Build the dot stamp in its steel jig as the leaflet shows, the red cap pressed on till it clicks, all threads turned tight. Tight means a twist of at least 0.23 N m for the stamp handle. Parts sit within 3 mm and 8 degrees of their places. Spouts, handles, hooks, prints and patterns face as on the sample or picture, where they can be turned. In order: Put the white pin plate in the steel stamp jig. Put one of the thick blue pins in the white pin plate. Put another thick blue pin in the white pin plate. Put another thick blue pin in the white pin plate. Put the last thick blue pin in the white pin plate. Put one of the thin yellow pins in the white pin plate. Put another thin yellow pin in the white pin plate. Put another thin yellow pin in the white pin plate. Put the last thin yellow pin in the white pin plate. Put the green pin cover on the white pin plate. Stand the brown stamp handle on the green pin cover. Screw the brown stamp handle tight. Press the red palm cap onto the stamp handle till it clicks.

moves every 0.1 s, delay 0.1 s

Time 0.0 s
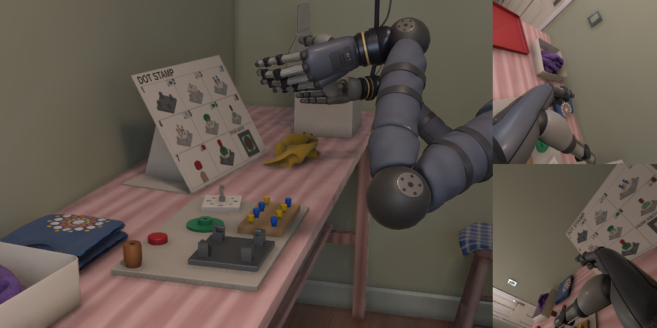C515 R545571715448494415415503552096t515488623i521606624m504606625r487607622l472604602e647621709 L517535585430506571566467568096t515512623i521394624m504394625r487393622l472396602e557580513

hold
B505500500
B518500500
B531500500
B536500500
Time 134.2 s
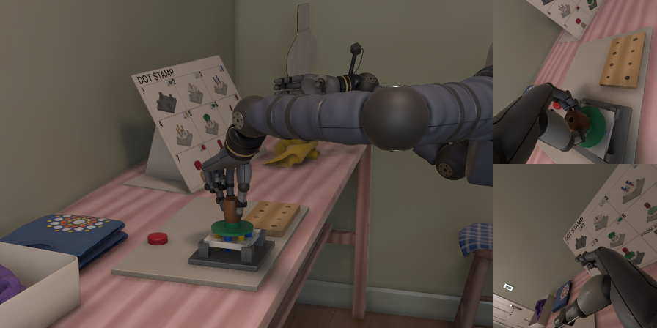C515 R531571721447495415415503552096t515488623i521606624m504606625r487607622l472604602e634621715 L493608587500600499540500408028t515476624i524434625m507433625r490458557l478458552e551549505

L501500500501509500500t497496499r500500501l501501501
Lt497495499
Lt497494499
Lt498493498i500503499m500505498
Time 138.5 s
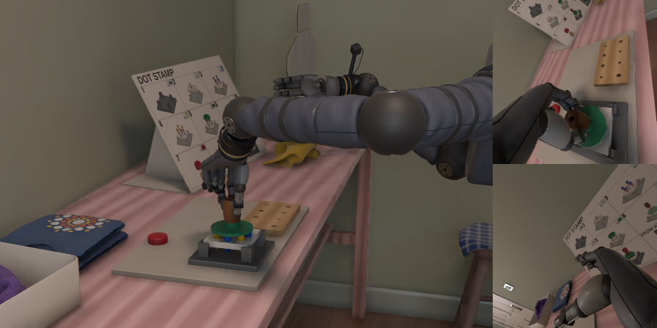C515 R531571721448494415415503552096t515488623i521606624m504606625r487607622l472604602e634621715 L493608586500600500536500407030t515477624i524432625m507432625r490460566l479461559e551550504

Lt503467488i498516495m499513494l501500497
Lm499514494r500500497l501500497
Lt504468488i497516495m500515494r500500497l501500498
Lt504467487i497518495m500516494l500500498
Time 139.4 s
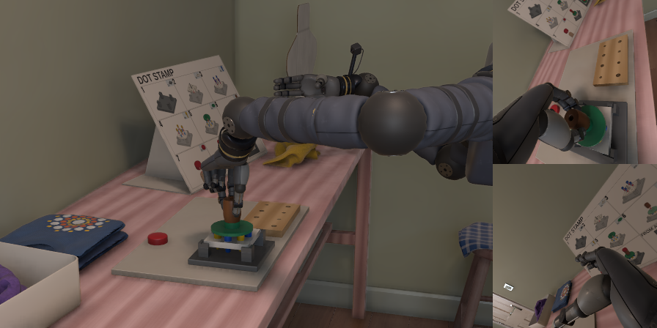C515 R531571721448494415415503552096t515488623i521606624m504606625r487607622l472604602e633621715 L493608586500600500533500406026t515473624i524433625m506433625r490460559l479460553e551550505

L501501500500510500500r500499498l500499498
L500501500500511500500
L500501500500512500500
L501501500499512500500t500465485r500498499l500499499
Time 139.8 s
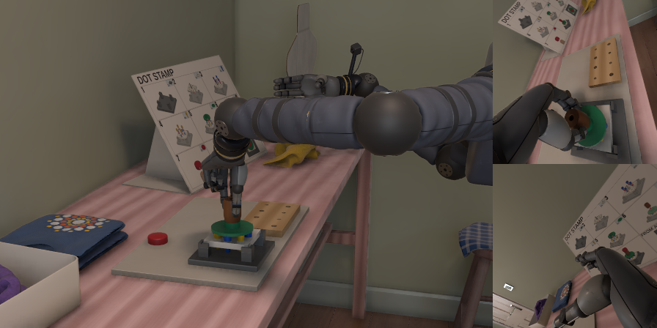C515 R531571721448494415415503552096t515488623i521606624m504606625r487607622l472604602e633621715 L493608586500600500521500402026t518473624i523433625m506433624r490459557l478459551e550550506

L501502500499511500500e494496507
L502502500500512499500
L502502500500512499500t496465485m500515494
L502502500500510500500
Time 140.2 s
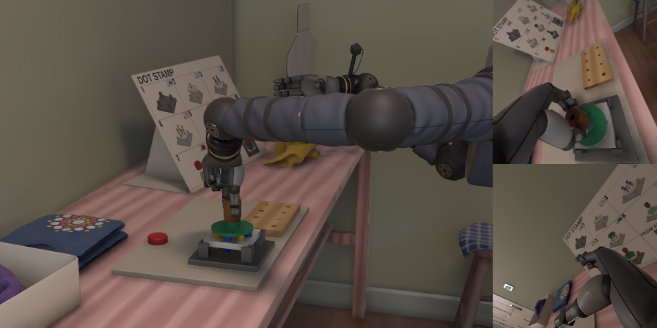C515 R531571721448494415415503552096t515488623i521606624m504606625r487607622l472604602e633621715 L492608586500600500502500400025t521473624i523432625m505434624r490457556l478458551e547550509

L502502500499508500500t494466485
L502502500499505499500
Lt493466486
hold
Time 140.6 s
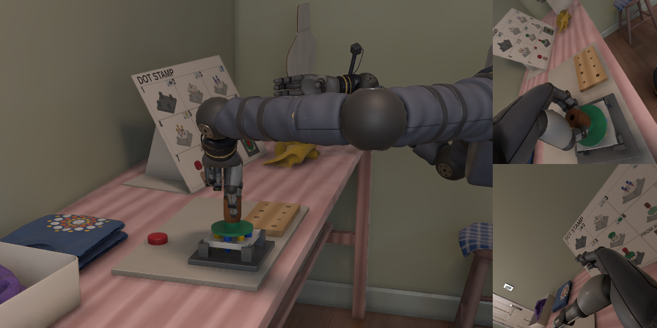C515 R531571721448494415415503552096t515488623i521606624m504606625r487607622l472604602e633621715 L492608586500600500493500400025t521473624i523432625m505435624r490457556l478458551e546550510

Lt492466485m501514494
Lt494474491i499515496m501511496
Lt497491498i500505499m501504499
L502501500t500501500i500499500m500499500
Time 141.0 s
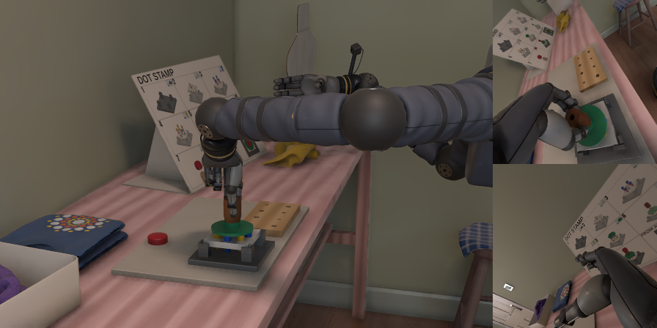C515 R531571721448494415415503552096t515488623i521606624m504606625r487607622l472604602e633621715 L493608586500600500493500400026t521473624i523432626m505434624r490457556l478458551e546550510

Lt500502500i499498500m500498500
L502501499500499500500t500503500i499497500m500497500
L501500499500488500500t500503500i500496500m500496500
L500499499500476500500t497506500i501496500m501494500r500500503l500502504
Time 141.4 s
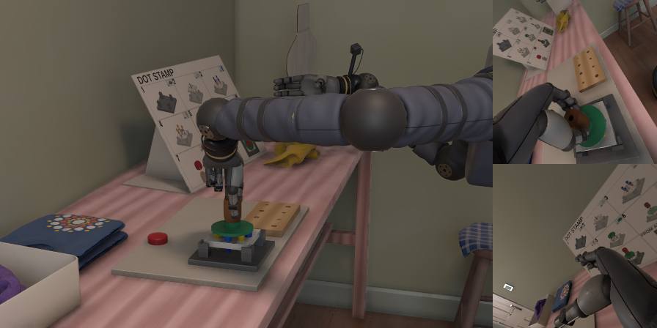C515 R531571721448494415415503552096t515488623i521606624m504606625r487607622l472604602e633621715 L493609586500600500500500400033t521477624i522428626m504430625r490457556l478458551e547550509

L500498500500471500500t496504500i501498500r500501504l500501503
L500499500500473500500t496502500m501498500r500502507l501502505
L499499501500483501500t497500501l501501503
Lr500499503
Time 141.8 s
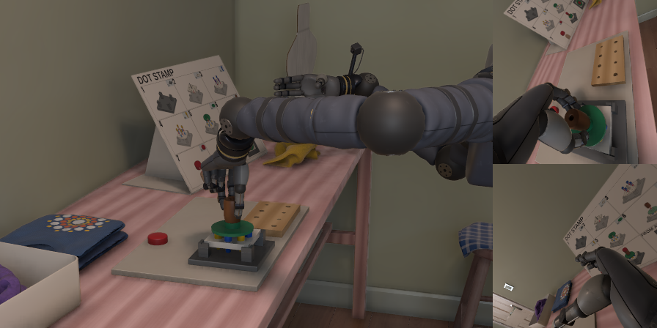C515 R532571721448494415415503552096t515488623i521606624m504606625r487607622l472604602e633621715 L493608586500600500534500406040t517481624i523426626m506426625r490459562l478460555e551550505

Lt499500500r500500502l500500502
Lr500500502
Lt499494500i500505500m501503501r500501502l500500503
Lt499495500i500506500m501504501
Lt500495500i500506500m500504500
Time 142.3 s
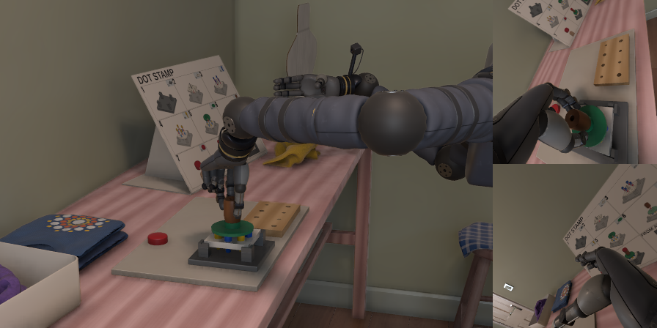C515 R531571721448494415415503552096t515488623i521606624m504606625r487607622l472604602e633621715 L493608586500600500536500407035t515478625i523429626m506428625r490459566l478461559e551550504

Lt500500499i500506500m500506500
Li500501500m500506500
Lm500505500
Lt501493499i500506498m500503498
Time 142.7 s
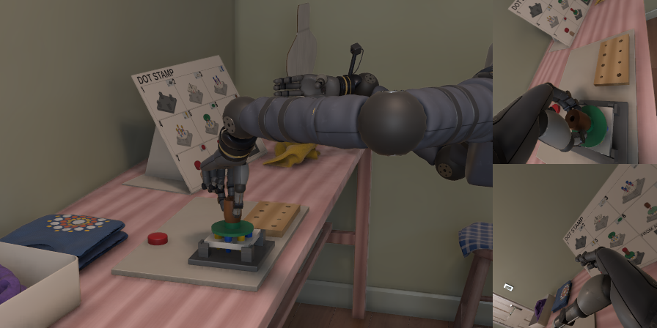C515 R531571721448494415415503552096t515488623i521606624m504606625r487607622l472604602e633621715 L493608586500600500536500407029t515477624i524433625m506434625r490460566l478461559e551550504

Lt502479495i499513496m500508496r500500498l501500498
Lt503472492i498516496m499512495r500500497
Lm499512495l501500497
Li498515496r500500497
Li498515495r500500497l500500498
Lr500500497l500500498
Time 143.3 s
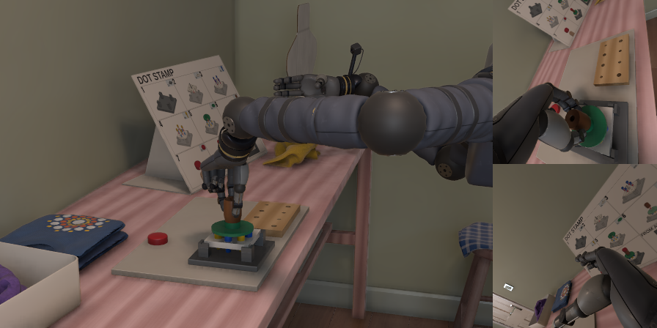C515 R531571721448494415415503552096t515488623i521606624m504606625r487607622l472604602e633621715 L493608586500600500536500407027t514475624i524434626m506434625r490460562l479461556e551550504

L501500499500503500500
L501500499500506500500r500500497l500499498
L500501500500509500500
L500501500500511500500t503471490i497518494m500513495l500499498
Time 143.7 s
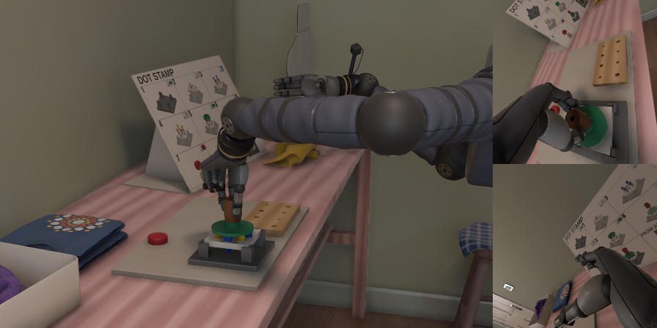C515 R531571721448494415415503552096t515488623i521606624m504606625r487607622l472604602e633621715 L493608586500600500531500405026t516475624i524434626m506435625r491460559l479460554e551550505

L501501500500512499500t502467488i497519493m500514494r499499498l500499498e495498505
L501501500500512500500t502464485i497521492m500515493
L502502499500512500500t500464485r500499499
L502503499500512500500r500498499l500499499
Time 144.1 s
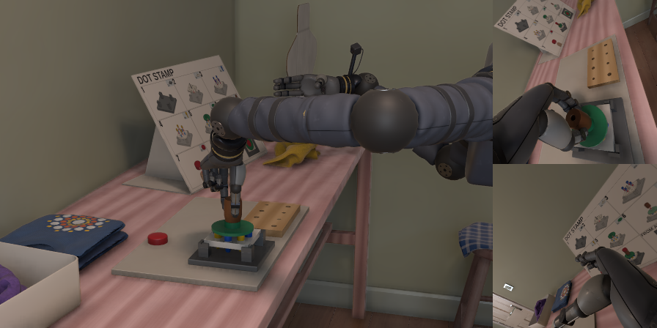C515 R531571721448494415415503552096t515488623i521606624m504606625r487607622l472604602e633621715 L492608586499600500514500401026t519475624i523433626m506436624r490459557l478459552e548550507

L502503499499511500500t498465486i498523492m499514494
L502503499499508499500
L503502499500505499500t496466486
hold
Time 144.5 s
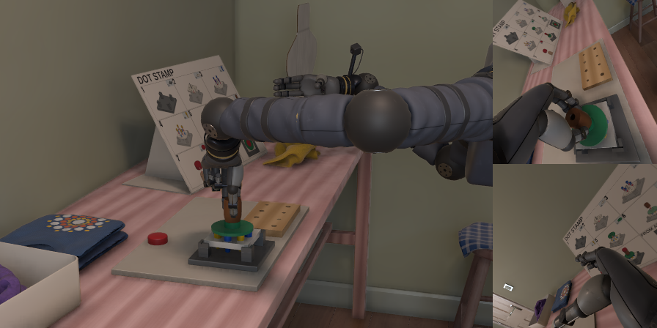C515 R531571721448494415415503552096t515488623i521606624m504606625r487607622l472604602e633621715 L492608586500600500501500400024t520474624i525433626m504436624r490457556l478458551e547550509

hold
L502502500
Lt497474491i496517495m501511496
Lt498491498i499506499m501504499
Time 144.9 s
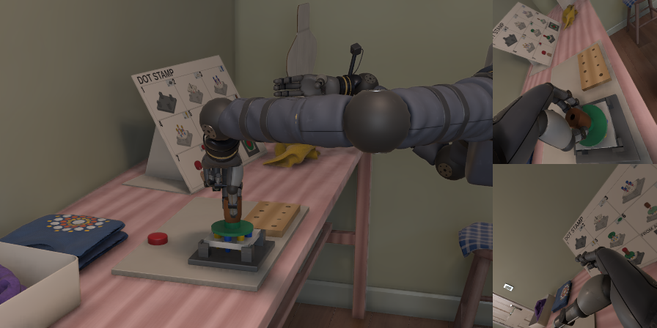C515 R531571721448494415415503552096t515488623i521606624m504606625r487607622l472604602e633621715 L492608586499600501501501400024t520474624i525433626m504436624r490457556l478458551e547550509

L502501499t500501500i500499500m500499500
Lt500502500i501498500m500498500
L502501500499498500500t500503500i500497500m500497500
L501500500499488500500t500504500i500496500m500497500
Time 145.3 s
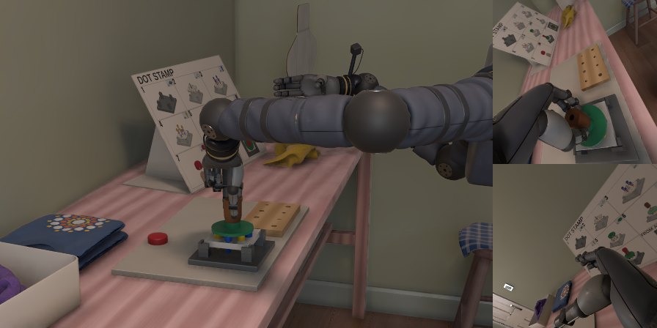C515 R531571721448494415415503552096t515488623i521606624m504606625r487607622l472604602e633621715 L493609586500600500500500400029t520476624i526431626m504433625r490457556l478458551e547550509

L500499499500477500500t498505500i499495499m501493500r500500503l501502502
L500498499500472500500t496503500r500501504l500501503e512495489
L500498500500474500500m502496500r500502507l500501504
L500498501501484501500t497500500i499500500r500501504l500501503
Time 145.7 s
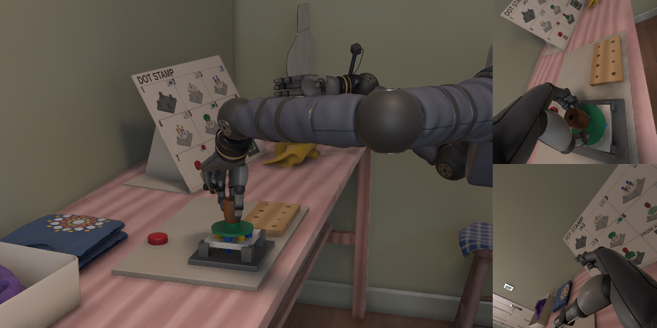C515 R532571721448494415415503552096t515488623i521606624m504606625r487607622l472604602e633622716 L493608586500600500537500407040t517481624i525426625m505426625r490459560l478459554e551549504

Lr500500504l501502504
L500500500500499500500r500500502
Lr500500502l501501503
Lr500500502
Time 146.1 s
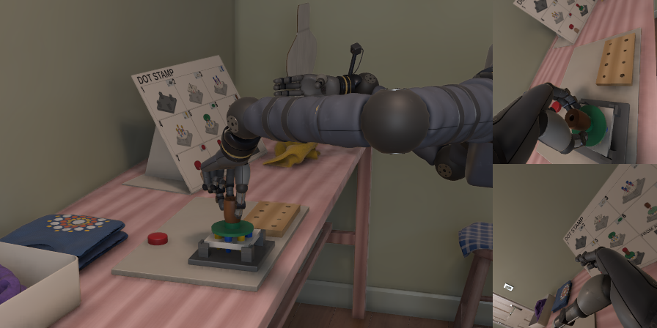C515 R531571721448494415415503552096t515488623i521606624m504606625r487607622l472604602e633622716 L493608586500600500542500409040t515481624i524426625m506426625r490459565l479461559e552549504

hold
Lr500501501
Lt500496500i500504500m500504500
hold
Lt500496500i500504500m500504500
Lt500497500i500504500m500504500
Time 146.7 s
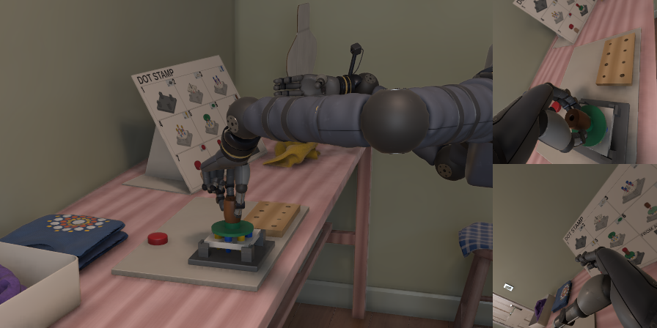C515 R531571721448494415415503552096t515488623i521606624m504606625r487607622l472604602e633622716 L493608586500600500542500409032t515477624i524430625m506430625r490460566l479461559e552549504

Lt500497500i500504500m500504500
Lt500502500i500499500m500501500
Lt501488497i499506498m500505498r500500499
Lt502473492i498512497m500511496r500500497l500499498
Lt504464486i498518494m499516493l501500497
Lm499516493r500500497l501500497
Lt504465486i497519494m499518493r500500497l501500497
